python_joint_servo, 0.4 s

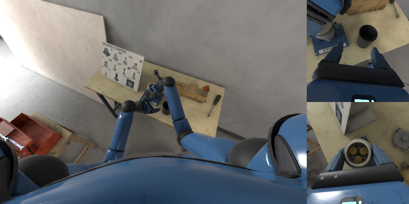R joints -12 16 98 17 -77 155, 624 -37 126, 50 40 -77, 63 -78 1, 79. L joints -21 -3 119 28 -76 145, 464 -40 132, 38 -63 -67, -86 -52 0, 80. Torso joints 700. Base. Camera 98 -5 790, 51 -4 -86, -7 -100 0
right.servo_j([-0.207, 0.279, 1.702, 0.296, -1.349, 2.700])
right.gripper.move(0.079)
left.servo_j([-0.367, -0.057, 2.070, 0.485, -1.328, 2.533])
left.gripper.move(0.080)
torso.move(0.700)
base.move(0.000, 0.000, 0.000)

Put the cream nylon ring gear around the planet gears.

right.servo_j([-0.205, 0.273, 1.680, 0.299, -1.323, 2.691])
right.gripper.move(0.069)
left.servo_j([-0.366, -0.055, 2.067, 0.486, -1.329, 2.532])
